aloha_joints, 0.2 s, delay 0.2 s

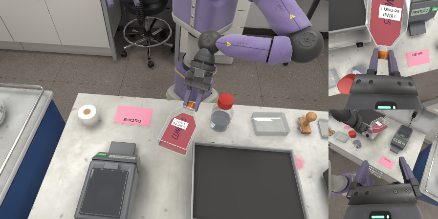R joints 30 56 -19 138 -88 59 -25, 290 -53 343, 28 85 -45, 96 -21 20, 68. L joints 18 73 -48 140 16 -84 -87, 296 256 171, 57 29 -77, 46 -89 0, 20. Torso joints 543. Camera 640 556 733, -39 -47 -79, -77 64 0
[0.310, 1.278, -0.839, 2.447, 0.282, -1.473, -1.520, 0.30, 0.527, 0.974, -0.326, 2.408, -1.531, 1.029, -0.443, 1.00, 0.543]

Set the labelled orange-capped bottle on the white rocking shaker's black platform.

[0.221, 1.609, -0.813, 2.321, 0.370, -1.142, -1.343, 0.18, 0.529, 0.973, -0.328, 2.406, -1.531, 1.031, -0.443, 1.00, 0.543]
